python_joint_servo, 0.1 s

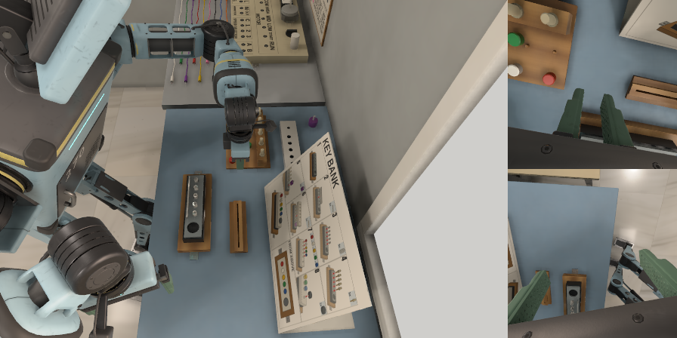R joints 137 68 -85 119 -70 108 -66, 394 -331 304, 0 -1 -100, -87 -50 0, 110. L joints 105 32 -82 104 82 -94 85, 481 123 110, -1 -1 -100, 24 -97 1, 22. Torso joints 417. Base. Camera 609 -436 920, -9 55 -83, 98 19 2
right.servo_j([2.398, 1.183, -1.482, 2.072, -1.228, 1.885, -1.149])
right.gripper.move(0.110)
left.servo_j([1.833, 0.564, -1.433, 1.817, 1.439, -1.640, 1.480])
left.gripper.move(0.022)
torso.move(0.417)
base.move(0.000, 0.000, 0.000)

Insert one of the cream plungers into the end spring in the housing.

right.servo_j([2.403, 1.182, -1.479, 2.070, -1.225, 1.889, -1.148])
left.servo_j([1.848, 0.645, -1.448, 1.749, 1.446, -1.610, 1.337])
torso.move(0.416)
